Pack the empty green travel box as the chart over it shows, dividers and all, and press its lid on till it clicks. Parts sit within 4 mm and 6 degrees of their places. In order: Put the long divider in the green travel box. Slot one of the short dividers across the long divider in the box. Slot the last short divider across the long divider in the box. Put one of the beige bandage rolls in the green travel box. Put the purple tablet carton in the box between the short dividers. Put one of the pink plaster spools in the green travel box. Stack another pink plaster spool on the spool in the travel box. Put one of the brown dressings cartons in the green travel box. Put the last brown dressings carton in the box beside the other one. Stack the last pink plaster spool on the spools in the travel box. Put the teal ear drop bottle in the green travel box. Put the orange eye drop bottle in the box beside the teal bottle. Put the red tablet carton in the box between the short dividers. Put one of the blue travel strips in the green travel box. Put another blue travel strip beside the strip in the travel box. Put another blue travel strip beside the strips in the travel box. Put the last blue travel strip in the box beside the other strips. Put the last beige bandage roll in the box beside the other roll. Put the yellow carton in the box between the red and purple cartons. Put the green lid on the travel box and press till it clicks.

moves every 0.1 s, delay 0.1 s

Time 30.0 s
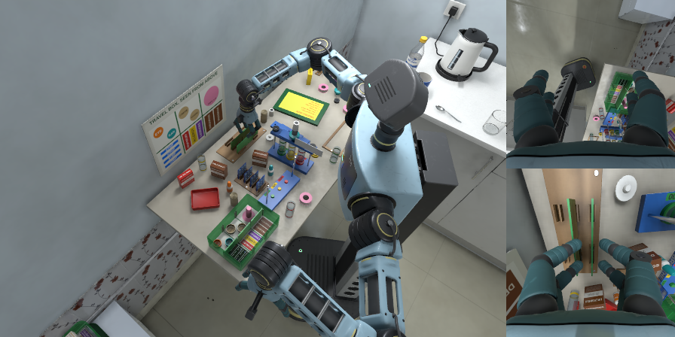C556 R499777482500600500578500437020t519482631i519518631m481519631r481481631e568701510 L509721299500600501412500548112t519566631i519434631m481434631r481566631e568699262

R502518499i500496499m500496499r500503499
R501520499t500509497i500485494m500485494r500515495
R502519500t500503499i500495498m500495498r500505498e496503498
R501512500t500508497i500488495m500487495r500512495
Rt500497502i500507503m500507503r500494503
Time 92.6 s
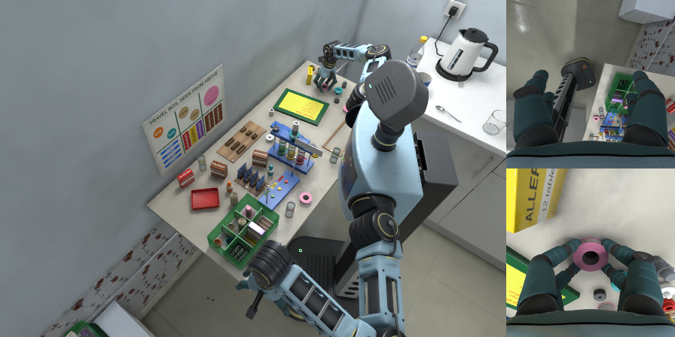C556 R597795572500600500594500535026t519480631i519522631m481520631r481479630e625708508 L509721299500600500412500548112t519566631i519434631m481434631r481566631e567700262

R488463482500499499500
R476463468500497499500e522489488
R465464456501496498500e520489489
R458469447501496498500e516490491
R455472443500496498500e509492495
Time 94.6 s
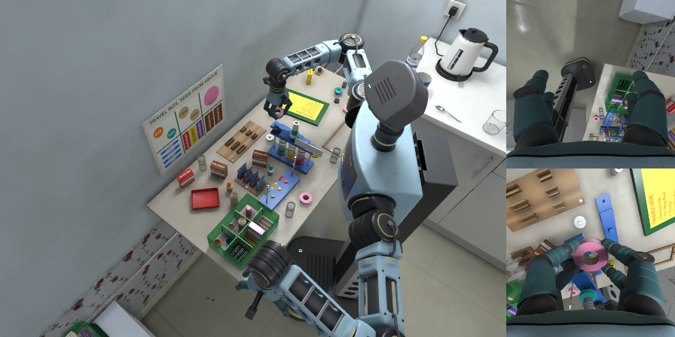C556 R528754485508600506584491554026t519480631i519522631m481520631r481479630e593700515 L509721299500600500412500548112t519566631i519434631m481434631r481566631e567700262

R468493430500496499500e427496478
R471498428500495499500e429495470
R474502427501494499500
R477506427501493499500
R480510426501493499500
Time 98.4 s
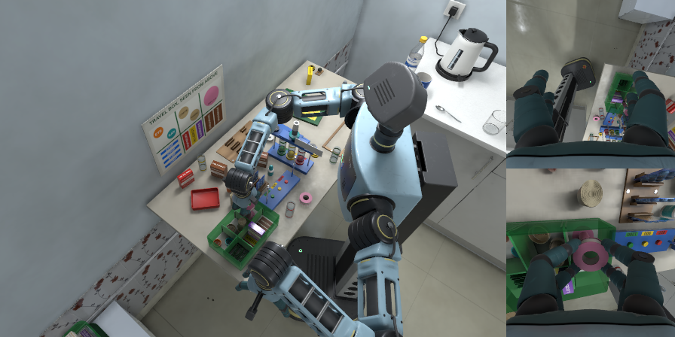C556 R499778393513598516562479576026t519480631i519522631m481520631r481479630e527711451 L509721299500600501412500548112t519566631i519434631m481434631r481566631e567700262

Ri501487495m501488496r501511496
R501501501i501487495m501488496r501511496
Ri501487496m501488496r501511496
Ri501487496m501488496r501511496
Rt499506499i501490498m501491498r501508498
Rt500502499i500497499m500497499r500503499
Rt500499500i500501500m500501500r500499500
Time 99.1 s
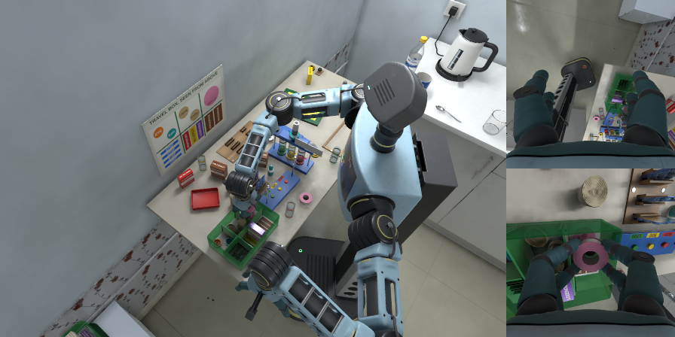C556 R499781392513598516562479575026t519480631i519522631m481520631r481479630e528712450 L509721299500600501412500548112t519566631i519434631m481434631r481566631e567700262

Rt500497500i500503500m500503500r500497500
Rt500495500i500504500m500505500r500495500
Rt500491500i500507500m500508500r500492500
Rt500493500
Rt500497500i500502500m500504500r500497500
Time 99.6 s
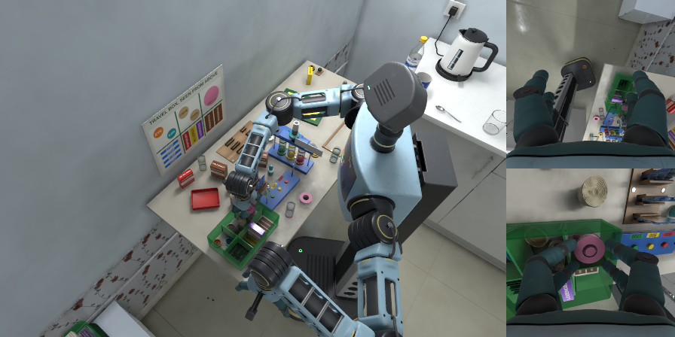C556 R499781392513598516562479575040t519472631i519528631m481527631r481472631e528712450 L509721299500600501412500548112t519566631i519434631m481434631r481566631e567700262

R502498501
R502492501
R501485501
R501480501
R501480501
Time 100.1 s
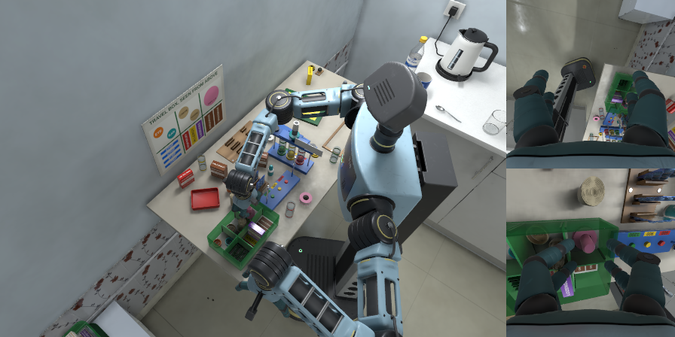C556 R499778392513598516562479576043t519471631i519529631m481529631r481470631e527711451 L509721299500600501412500548112t519566631i519434631m481434631r481566631e567700262

R501486501
hold
hold
hold
R501492510499501500500t500494500i500507500m500506500r500494500
R501484521499502500500t500492500i500508500m500508500r500492500
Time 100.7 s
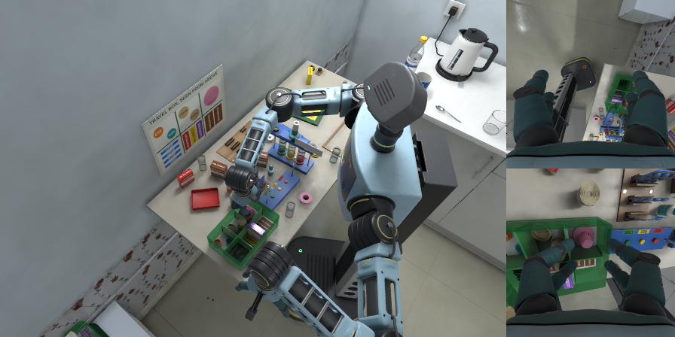C556 R499773392513598516562479575043t519471631i519529631m481529631r481470631e527709451 L509721299500600501412500548112t519566631i519434631m481434631r481566631e567700262

R501477541499505501500
R502476558498508501500i500504500
R502477571498511502500
R502480577498512502500
R501482579499512502500
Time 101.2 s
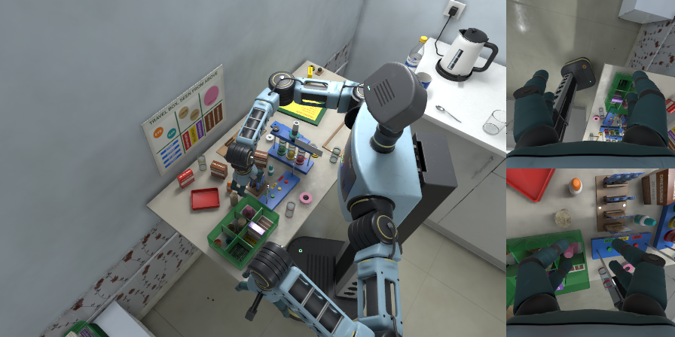C556 R500765410512598512569483570058t519463631i519537631m481537631r481463631e531705470 L509721299500600501412500548112t519566631i519434631m481434631r481566631e567700262

R502483579499512501500
R503485579499511501500
R506487579499511502500
R510490579499511502500e548494546
R515494579499511502500e552494541
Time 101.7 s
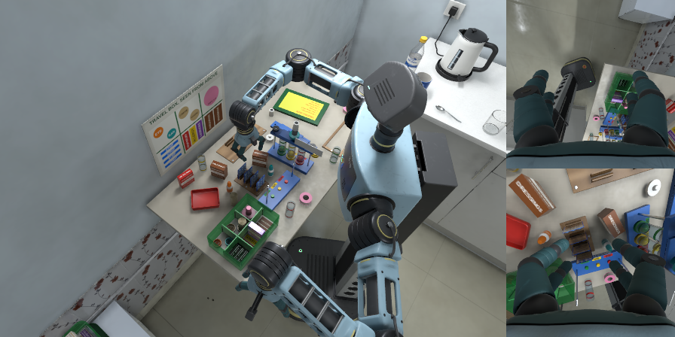C556 R501758444511599508581487558058t519463631i519537631m481537631r481463631e548702496 L509721299500600501412500548112t519566631i519434631m481434631r481566631e567700262

R521499578499511502500
R527503576499510502500
R535508572500510502500
R541513567500509501500
R549519560500507501500
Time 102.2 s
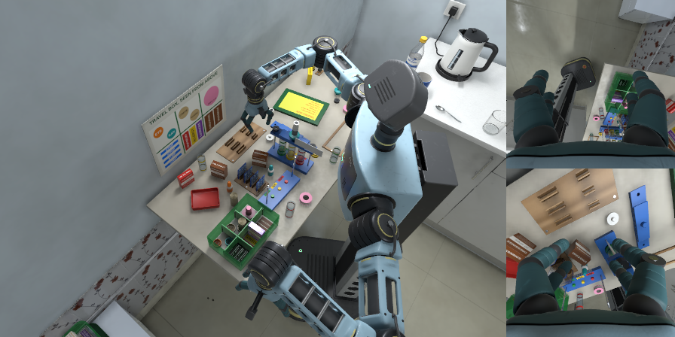C556 R511758478507600504589492544058t519463631i519537631m481537631r481463631e574701512 L509721299500600501412500548112t519566631i519434631m481434631r481566631e567700262

R554524553500506501500
R559526547500505501500
R561526543500505500500
R564524540500505500500e568496490
R566521538500505501500e567497483
